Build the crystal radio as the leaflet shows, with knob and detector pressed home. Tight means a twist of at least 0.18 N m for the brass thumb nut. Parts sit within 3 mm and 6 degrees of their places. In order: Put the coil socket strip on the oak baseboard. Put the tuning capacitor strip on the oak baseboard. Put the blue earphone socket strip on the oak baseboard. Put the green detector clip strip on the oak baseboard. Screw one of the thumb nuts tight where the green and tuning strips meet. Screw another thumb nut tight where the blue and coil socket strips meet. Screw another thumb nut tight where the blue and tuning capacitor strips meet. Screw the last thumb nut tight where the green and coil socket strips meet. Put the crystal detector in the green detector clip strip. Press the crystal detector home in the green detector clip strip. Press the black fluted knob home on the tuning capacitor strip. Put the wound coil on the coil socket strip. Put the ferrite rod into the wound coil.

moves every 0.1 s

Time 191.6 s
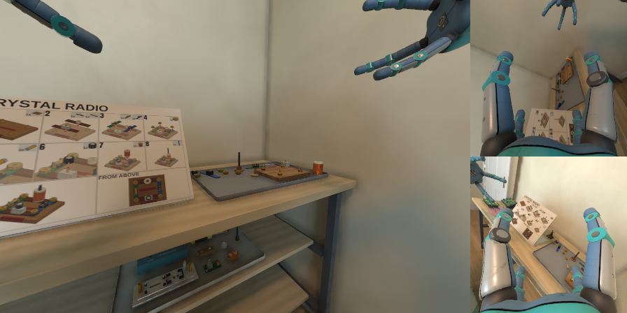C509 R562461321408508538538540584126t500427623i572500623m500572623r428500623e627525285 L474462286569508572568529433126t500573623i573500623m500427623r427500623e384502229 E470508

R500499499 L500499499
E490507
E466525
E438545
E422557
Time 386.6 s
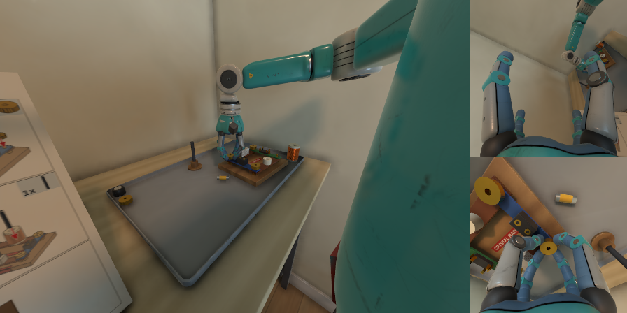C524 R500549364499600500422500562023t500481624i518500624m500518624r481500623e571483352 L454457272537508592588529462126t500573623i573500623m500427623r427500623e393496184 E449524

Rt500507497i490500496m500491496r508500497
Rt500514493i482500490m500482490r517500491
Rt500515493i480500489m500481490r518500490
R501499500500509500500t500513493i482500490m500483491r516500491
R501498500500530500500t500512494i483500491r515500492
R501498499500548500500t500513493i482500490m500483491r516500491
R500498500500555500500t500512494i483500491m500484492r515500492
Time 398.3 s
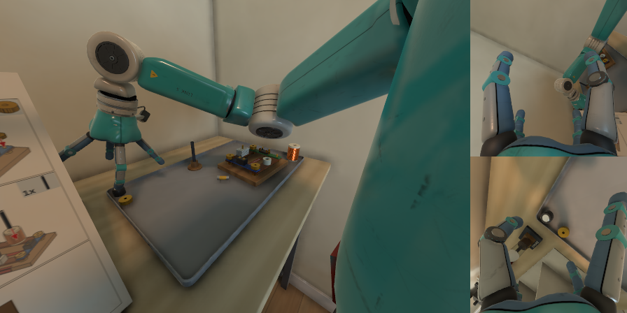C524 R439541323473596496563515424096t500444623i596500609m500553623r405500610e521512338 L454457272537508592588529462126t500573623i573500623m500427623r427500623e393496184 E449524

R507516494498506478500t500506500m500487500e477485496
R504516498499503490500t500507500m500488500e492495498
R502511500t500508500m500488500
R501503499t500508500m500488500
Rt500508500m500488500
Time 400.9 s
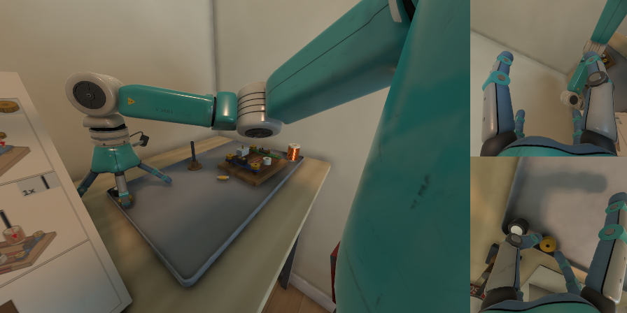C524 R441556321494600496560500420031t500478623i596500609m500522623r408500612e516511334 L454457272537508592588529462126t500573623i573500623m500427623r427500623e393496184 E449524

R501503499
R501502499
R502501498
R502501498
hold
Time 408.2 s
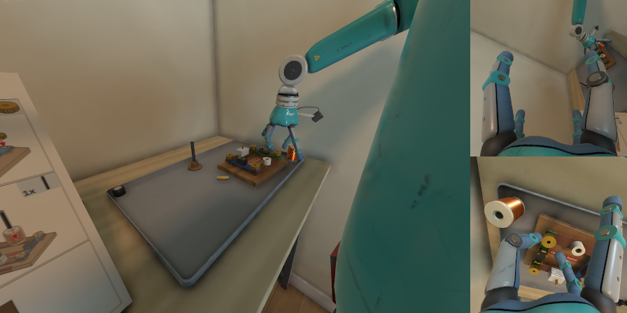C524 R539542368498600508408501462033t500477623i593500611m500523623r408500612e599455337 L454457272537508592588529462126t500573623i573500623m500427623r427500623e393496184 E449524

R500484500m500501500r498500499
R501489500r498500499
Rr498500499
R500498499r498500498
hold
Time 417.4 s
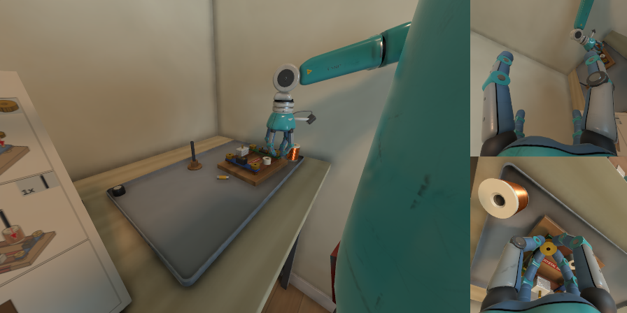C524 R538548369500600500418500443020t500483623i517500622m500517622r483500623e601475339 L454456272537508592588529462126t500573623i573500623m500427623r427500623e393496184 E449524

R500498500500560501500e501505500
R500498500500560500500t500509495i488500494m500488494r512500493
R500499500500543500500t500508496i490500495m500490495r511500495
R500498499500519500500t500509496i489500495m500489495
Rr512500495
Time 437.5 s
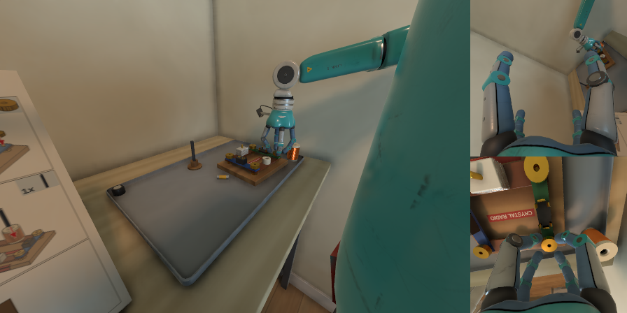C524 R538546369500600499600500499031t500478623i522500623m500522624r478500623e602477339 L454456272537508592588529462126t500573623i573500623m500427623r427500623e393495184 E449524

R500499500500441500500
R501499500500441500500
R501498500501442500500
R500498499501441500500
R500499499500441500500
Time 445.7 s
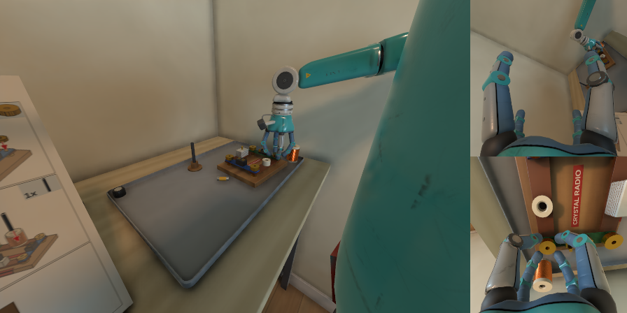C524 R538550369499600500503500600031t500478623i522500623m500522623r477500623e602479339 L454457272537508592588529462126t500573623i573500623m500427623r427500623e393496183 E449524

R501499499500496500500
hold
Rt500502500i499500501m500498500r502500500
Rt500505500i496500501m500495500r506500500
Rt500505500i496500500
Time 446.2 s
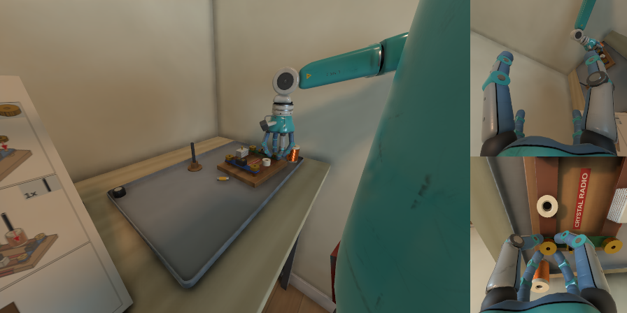C524 R538550369499600500500500600026t500480623i520500624m500520623r480500624e602479339 L454457272537508592588529462126t500573623i573500623m500427623r427500623e393497183 E449524

Rt500505500i494500500m500495500r506500500
Rt500502499i496500499m500497499r503500499
Rt500507496i490500495m500490495r511500494
R500499500500501500500t500512493i484500491m500484491r517500490
R500499500500517500500i484500491r517500491
R500498500500539500500
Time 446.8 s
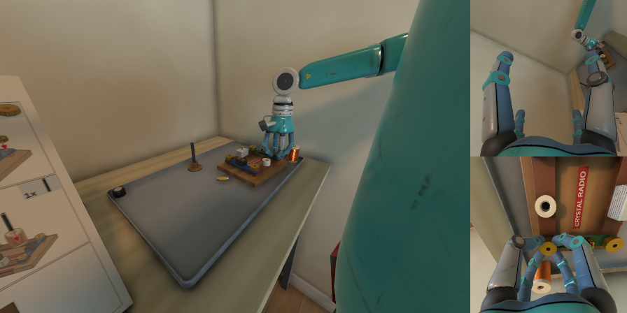C524 R538550369500600500510501600020t500483622i516500622m500516622r483500623e602480339 L454457272537508592588529462126t500573623i573500623m500427623r427500623e393497183 E449524

R500498500500553500500
R500498500500557500500
R500498500500558500500t500512494i484500491m500484491r518500490
R500498500500558500500t500511495i486500493m500485493r516500492e501508499
R500498500500558501500i485500492m500485492r517500491
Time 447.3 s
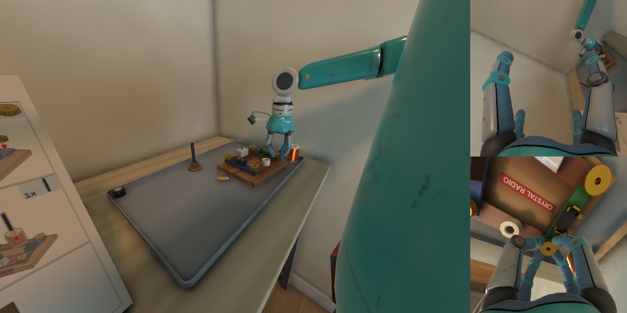C524 R538549369500600500590500543020t500483622i516500622m500516622r483500623e602481338 L454457272537508592588529462126t500573623i573500623m500427623r427500623e393496184 E449524

R500498499500557501500i486500493
R500498499500557500500
R500498500500557500500
R500498500500557501500r516500492
R500498500500558501500i485500492r517500491
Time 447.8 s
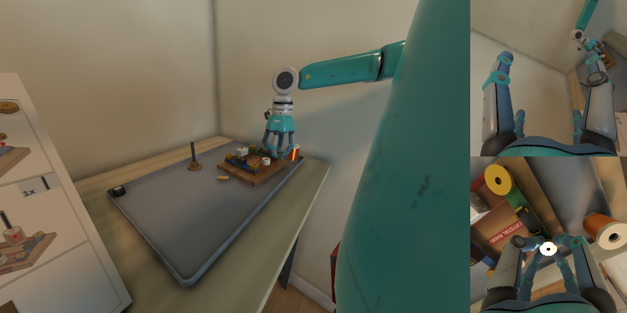C524 R538549369500600500581500442020t500483623i516500622m500517622r483500623e603484338 L454457272537508592588529462126t500573623i573500623m500427623r427500623e393496184 E449524

R500498499500557500500t500513493i482500490m500482490r519500489e501511498
R500498499500557500500t500511495i485500493m500485493r516500492
R500498500500557501500t500511494i485500492m500485492r516500491
R500498500500556501500t500512494i484500491m500484492r517500491
R500498500499550501500t500511494m500485492
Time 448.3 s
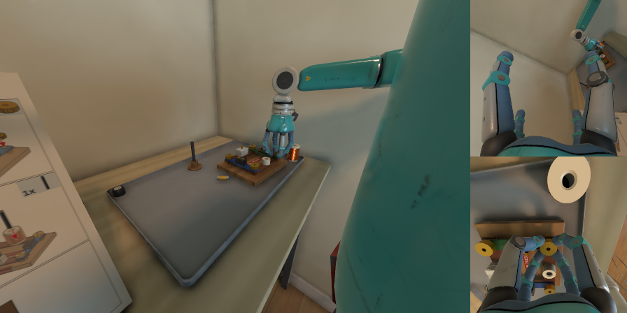C524 R538549369500600500489500401020t500483623i516500622m500516622r483500622e603488337 L454457272537508592588529462126t500573623i573500623m500427623r427500623e393496184 E449524

R500498500499540500500i485500493r516500492
R500498499500535500500
R501498499500533500500t500512494i483500492m500484492r517500491
R501499500500533500500t500514493i481500489m500482490r519500489
R501498500500533500500t500516491i479500487m500480488r522500487
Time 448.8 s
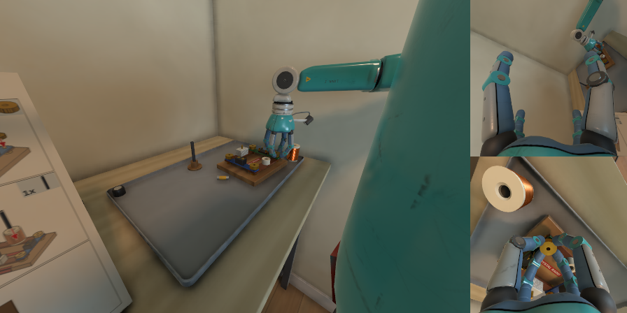C524 R538549369500600500430500429020t500483623i516500623m500516622r484500622e603491336 L454457272537508592588529462126t500573623i573500623m500427623r427500623e393496184 E449524

R501498500500524500500i478500487m500479488
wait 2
Rt500514493i480500489m500481490r520500489
Rt500506497i491500496m500491496r509500496
Rt500499500i501500500m500501500r499500500
Rt500498500i502500500m500502500r498500500
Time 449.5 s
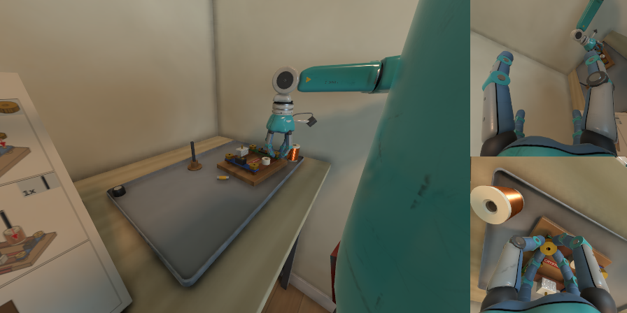C524 R538549369500600501417500444021t500483623i517500623m500517623r483500623e603492336 L454457272537508592588529462126t500573623i573500623m500427623r427500623e393496184 E449524

R500499500t500497500i503500500m500503500r497500500
hold
Rr497500500
hold
Rr496500500
R500496500
R500492500r496500501
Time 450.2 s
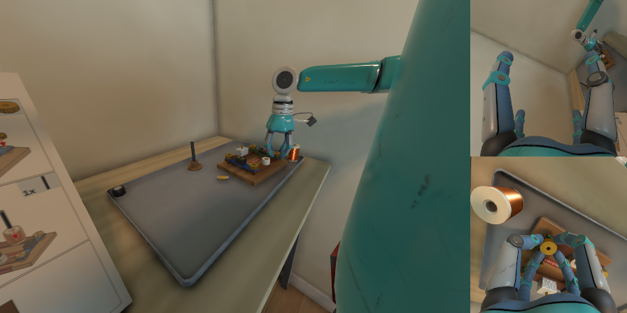C524 R538549369500600500416500445027t500480623i520500623m500520623r480500622e603492336 L454457272537508592588529462126t500573623i573500623m500427623r427500623e393496184 E449524

R500493499499487500500i501500500r497500501
R501496499499469500500t500499500i502500500m500501500
R501498500500458500500t500498500m500502500
R501499500500455499500e500496501
R500499499500454499500
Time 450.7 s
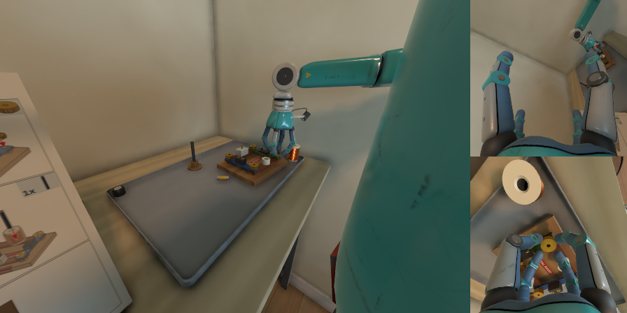C524 R538547369500600499457499410030t500478623i522500623m500521623r478500623e603488337 L454457272537508592588529462126t500573623i573500623m500427623r427500623e393496184 E449524

R500499500500454500500
R500501500500455501500
R501505499500455500500
R501505499500468500500
R500501500500486500500
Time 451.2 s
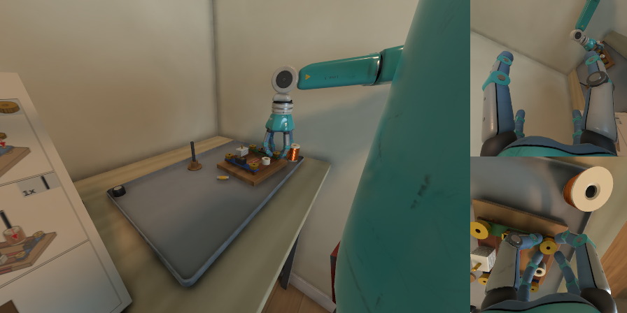C524 R538549369500600499533499406031t500478623i522500623m500522623r478500623e602486338 L454457272537508592588529462126t500573623i573500623m500427623r427500623e393496184 E449524

hold
hold
R501499500t500501500i499500500r501500500
Rt500504500i496500500m500496500r504500500
hold
Rt500504500i496500500r504500500
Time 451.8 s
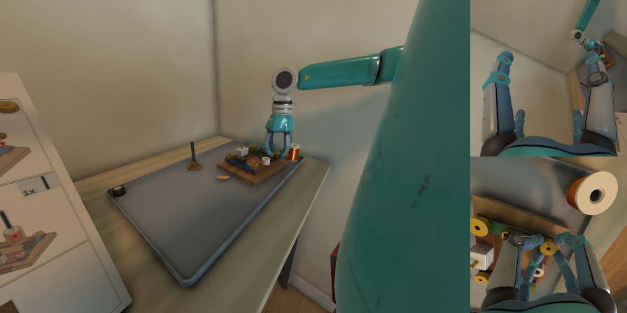C524 R538549369501600499535499406025t500481623i519500623m500519623r480500623e602486338 L454457272537508592588529462126t500573623i573500623m500427623r427500623e393496184 E449524

Rt500504500i495500500m500496500r504500500
R500500499t500499500m500496500r499500500
R500503499t500505497i491500496m500491496r509500496
R500505499t500515492i479500487m500479488r522500488
R500505500t500523486i469500477m500470479r531500479
Ri469500477m500471479r531500478
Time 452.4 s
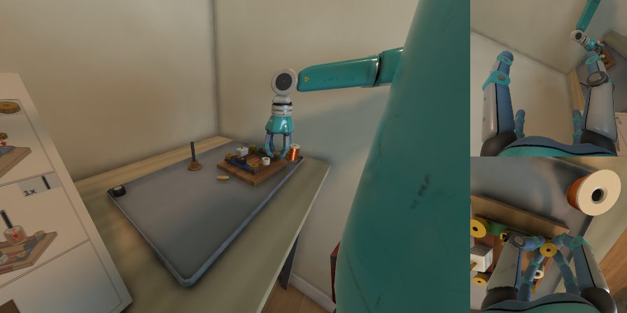C524 R538550369501600499535499406019t500483622i516500622m500516622r483500622e602487338 L454457272537508592588529462126t500573623i573500623m500427623r427500623e393496184 E449524

Ri470500478r530500479
R501504499i470500479
Rm500471480
hold
R500505500500500500500
R500505499500512500500
R501504499500530500500
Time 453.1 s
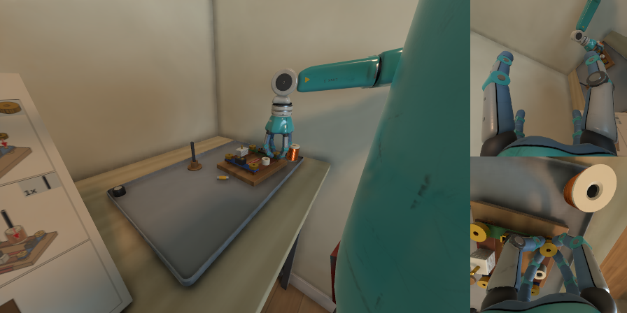C524 R538550369500600500523500403019t500484621i516500622m500516621r484500621e602487338 L454457272537508592588529462126t500573623i573500623m500427623r427500623e393496184 E449524

R501504500499541500500
R500505500499544500500
R500504500499532500500
R501504500500515501500i469500478m500472481r529500481
hold
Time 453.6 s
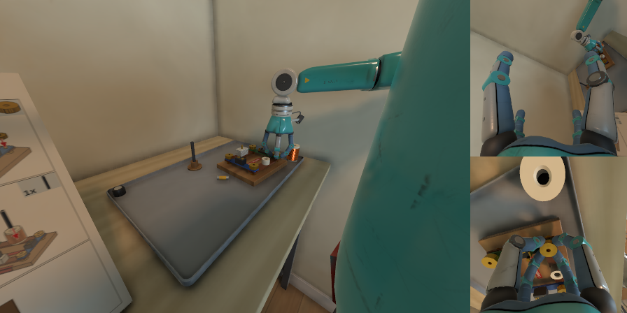C524 R538550369500600500473500404018t500484621i516500622m500516621r484500621e602489337 L454457272537508592588529462126t500573623i573500623m500427623r427500623e393496184 E449524

R501504500500503500500
hold
hold
R501499500500501500500t500514493i478500487m500480489r520500489
R501498500t500503499i494500498m500495498r505500498
R500498500500502500500t500499500i501500500m500501500r499500500
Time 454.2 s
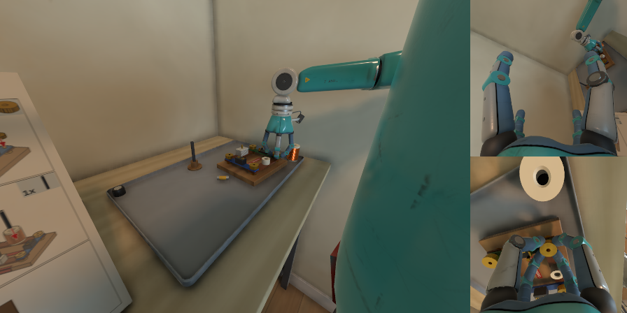C524 R538550369501600500473500404020t500483622i516500622m500516622r483500622e602489337 L454457272537508592588529462126t500573623i573500623m500427623r427500623e393496184 E449524

Rt500498500i502500500m500502500r498500500
hold
R500497500
R499486499499501501500m500499499
R496474497499501502500
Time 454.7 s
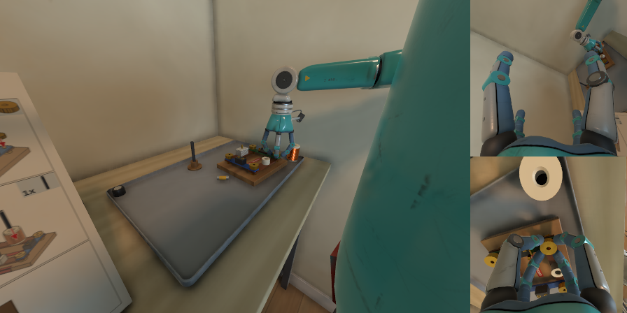C524 R538548369500600499471499404024t500481622i519500623m500518622r481500622e602488337 L454457272537508592588529462126t500573623i573500623m500427623r427500623e393496184 E449524

R486469492497503505500
R473469487495505510500t500499500i502500500m500502501r499500500
R463473484493506514500t500498501m500503502r498500501
R456479480491507516500i503500501m500504502r497500501
R452483477489508517500t500498501
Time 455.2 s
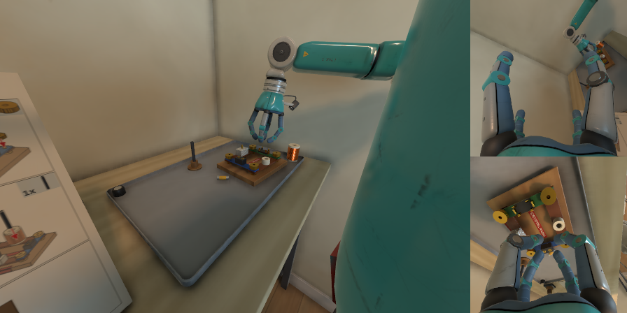C524 R522533362480598490464483408027t500479623i521500623m500520623r480500622e599489340 L454457272537508592588529462126t500573623i573500623m500427623r427500623e393496184 E449524

R449485476488509518500
R448487476488509518500
R449488476487508518500t500499500m500501500e477530503
R453489478488507516500e477530501
R460490482489506513500
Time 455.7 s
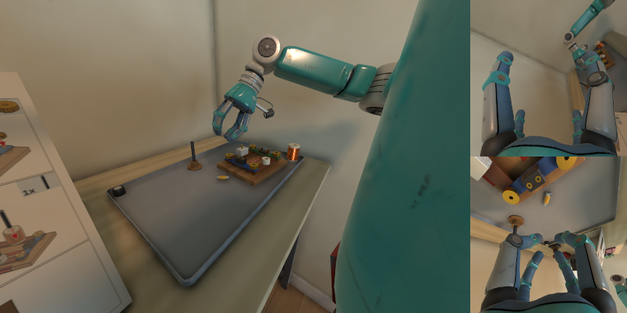C524 R494527349449582475461452421030t500478623i522500623m500522623r479500623e587503342 L454457272537508592588529462126t500573623i573500623m500427623r427500623e393496184 E449524

R471492487492504510500
R482495491495503507500
R492497495
hold
R501499500500500500500
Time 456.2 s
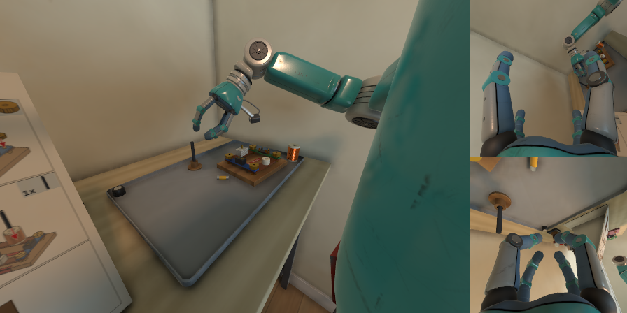C524 R484524345439574471463441428031t500478623i522500623m500522623r479500623e582508342 L454457272537508592588529462126t500573623i573500623m500427623r427500623e393496184 E449524

hold
hold
hold
Rt500497501i504500501m500503501r495500502
Rt500485504i521500504m500515504r480500504
Rt500470504i541500502m500533504r458500503
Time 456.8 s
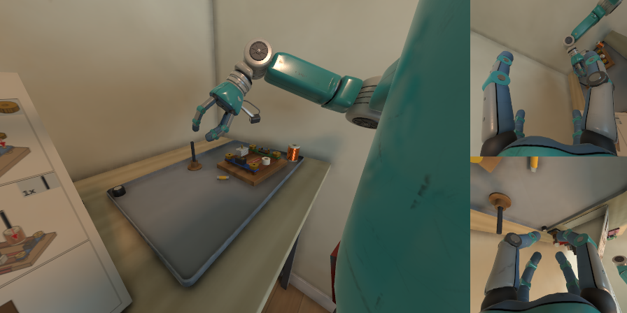C524 R484524345440574471463441428046t500470626i531500626m500529626r469500626e583508342 L454457272537508592588529462126t500573623i573500623m500427623r427500623e393496184 E449524

Rt500457500i559500492m500544500r439500491
Rt500466497i551500487m500538496r447500486
Rt500477495m500524495r463500483
Rt500490497i514500492r482500488
Ri511500492
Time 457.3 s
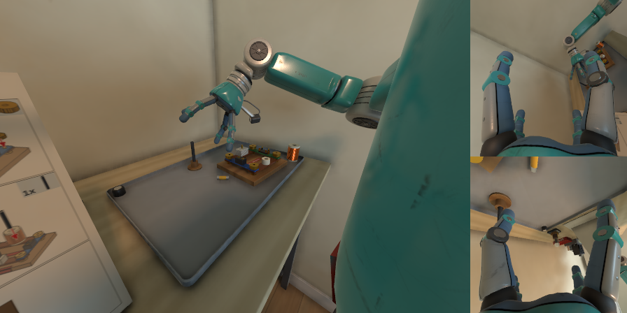C524 R484524345440574471463441428126t500428623i588500615m500572623r408500612e583508342 L454457272537508592588529462126t500573623i573500623m500427623r427500623e393496184 E449524

Ri509500493r495500495
hold
R501501500502499498500t500508500m500493500
R503508500507495491500t500513500m500488500
R505517500513491483500t500512500m500488500r499500500
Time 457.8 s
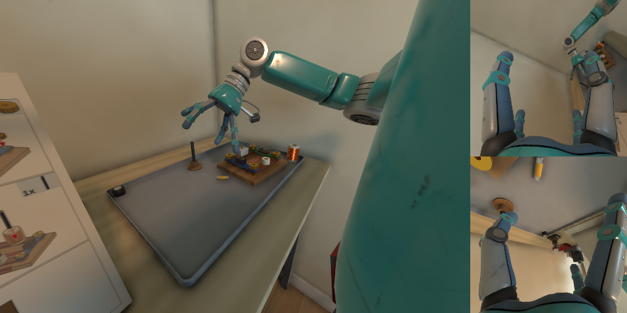C524 R485527345448581474462450422113t500437623i596500609m500564624r404500608e581506343 L454457272537508592588529462126t500573623i573500623m500427623r427500623e393496184 E449524

R507524501517487476500t500509500m500489500
R508529501519484472500t500506500m500489500
R508532502519483469500t500505500m500489500
R508530501516484471500t500505500m500489500
R506524500510488479500t500506500m500489500
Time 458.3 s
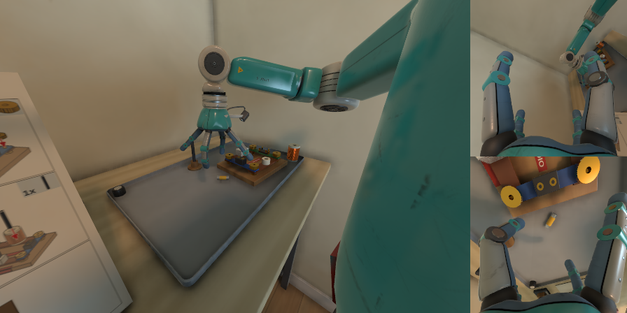C524 R490544346501600495474495404088t500446623i596500609m500548624r404500608e564500350 L454457272537508592588529462126t500573623i573500623m500427623r427500623e393496184 E449524

R504518500505493488500t500507500m500489500
R502508500502497495500t500508500m500489500
R501501499t500508500m500488500
Rt500508500m500488500
Rt500509500m500487500
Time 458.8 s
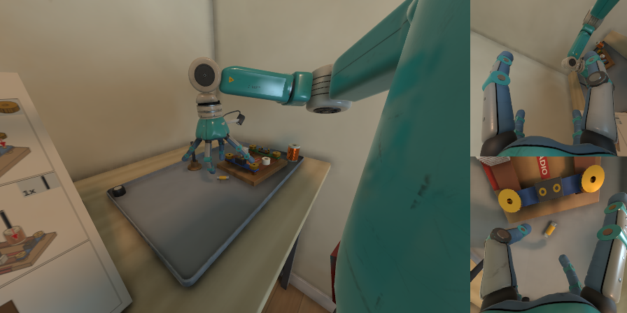C524 R491548346508600498478500402061t500458623i596500609m500532624r404500608e559501350 L454457272537508592588529462126t500573623i573500623m500427623r427500623e393496184 E449524

Rt500512500m500487500
Rt500512500m500488500
Rt500513500m500493500
Rt500513499m500495499
Rt500506500m500496499
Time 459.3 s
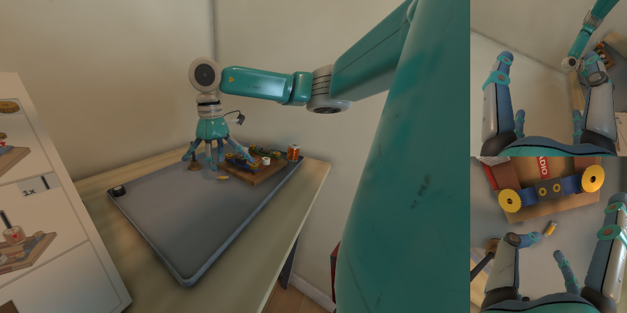C524 R491548346508600498478500402030t500476623i596500609m500520623r404500608e559501350 L454457272537508592588529462126t500573623i573500623m500427623r427500623e393496184 E449524

Rt500509496i498500501m500484493r501500501
Rt500504500i501500500m500499500r501500500
Rt500510496i499500501m500488494r501500501
R503506499500502500500t500497502i502500499m500507503r499500499
R506515498501504500500t500499501
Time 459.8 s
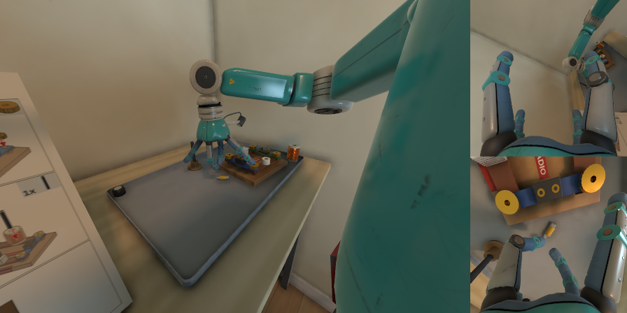C524 R492550346508600498476500403016t500483621i596500609m500512621r405500610e560502350 L454457272537508592588529462126t500573623i573500623m500427623r427500623e393496184 E449524

R507519497
R506517498500502501500
R503511499
R501503500500501500500
R500500499
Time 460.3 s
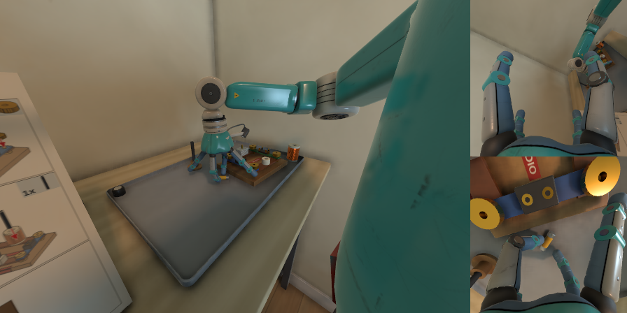C524 R494556346507600498473500404023t500481623i596500609m500518623r405500610e562505348 L454457272537508592588529462126t500573623i573500623m500427623r427500623e393496184 E449524

hold
hold
R501500500
R501502500
R501503500
R500503499
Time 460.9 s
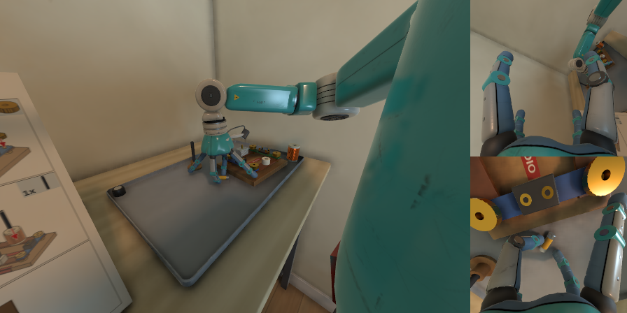C524 R494557346507600498473500404023t500481623i596500609m500518623r405500610e562505348 L454457272537508592588529462126t500573623i573500623m500427623r427500623e393496184 E449524

R500503499
hold
R501498500
hold
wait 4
Rt500505501m500495500
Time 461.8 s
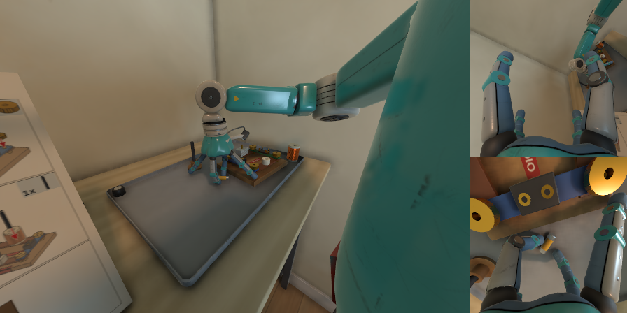C524 R494558345507600498473500404023t500481623i596500609m500518623r405500610e562505348 L454457272537508592588529462126t500573623i573500623m500427623r427500623e393496184 E449524

Rt500509501
Rt500504500m500494500
Rt500506500m500494500
Rt500508496m500488494r499500499
Rt500518489i498500502m500475483r502500501
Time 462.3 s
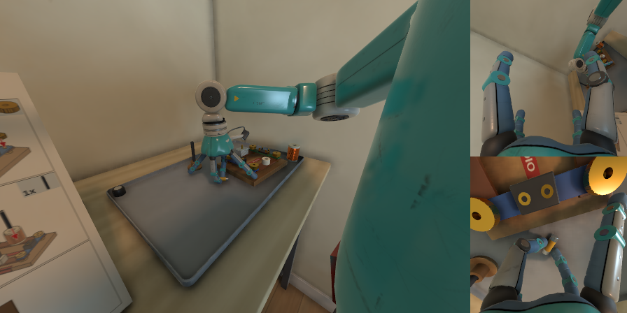C524 R494558345507600498473500404009t500489623i596500609m500512624r405500610e562505348 L454457272537508592588529462126t500573623i573500623m500427623r427500623e393496184 E449524

R501496500t500522484i494500505m500470476r505500504
R502484501500501500500t500518488i493500506m500475482r506500505
R505472504500503500500i493500505m500475482r505500504
R514467513500509500500t500518488i494500504m500474481r503500502
R524470522500515500500i495500503r503500502
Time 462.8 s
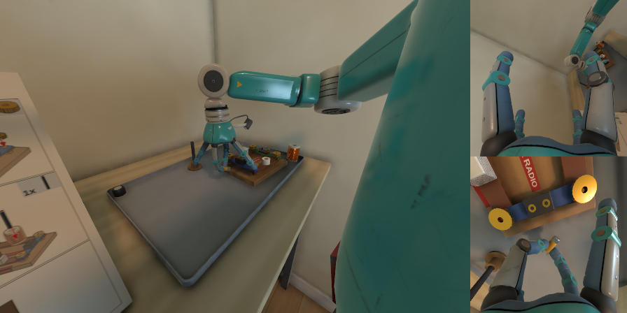C524 R496549348507600498467500406005t500491622i587500616m500510622r413500616e565500350 L454457272537508592588529462126t500573623i573500623m500427623r427500623e393496184 E449524

R533477529500520501500i494500504
R539486534501524501500i494500503r503500502
R541493537501526500500i494500503
R542497538500526499500
R540498537500525500500i495500502
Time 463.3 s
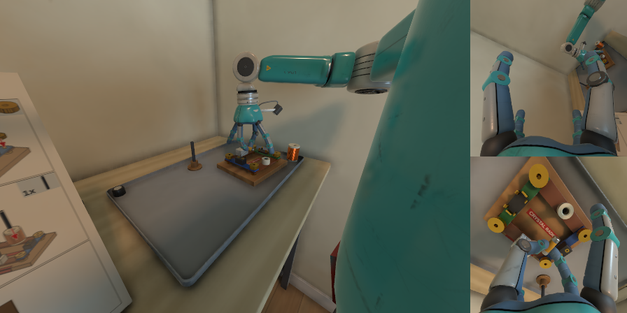C524 R516542367506600496430501429005t500492622i579500620m500510622r417500618e583489348 L454457272537508592588529462126t500573623i573500623m500427623r427500623e393496184 E449524

R536500533500523500500
R527503524500517500500
R517504515501511499500
R508502507
R503500502500501500500
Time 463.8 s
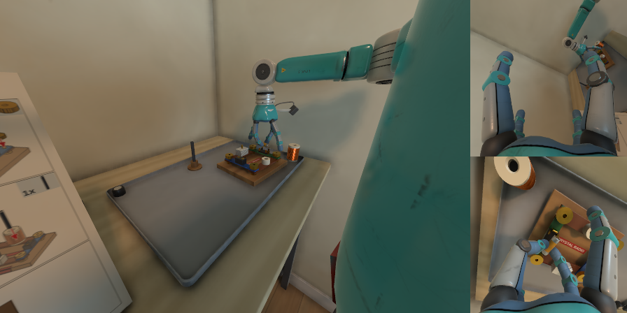C524 R529544378505600495413502451005t500492622i576500621m500510622r417500619e589485346 L454457272537508592588529462126t500573623i573500623m500427623r427500623e393496184 E449524

hold
R500499499
hold
hold
R499499499
